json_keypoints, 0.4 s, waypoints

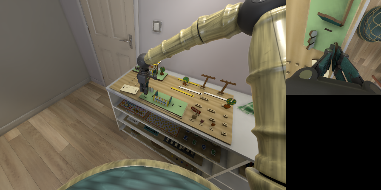R 729 94 99, 0 0 -100, -94 35 0, 5. Base. Head 9 44. Camera 132 12 630, 71 11 -69, 15 -99 0
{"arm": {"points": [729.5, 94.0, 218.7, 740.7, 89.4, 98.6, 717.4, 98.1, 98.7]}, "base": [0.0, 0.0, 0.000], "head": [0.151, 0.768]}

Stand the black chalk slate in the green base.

{"arm": {"points": [730.8, 97.0, 201.8, 740.5, 92.9, 81.9, 722.2, 100.8, 81.8]}, "base": [0.0, 0.0, -0.001], "head": [0.153, 0.768]}
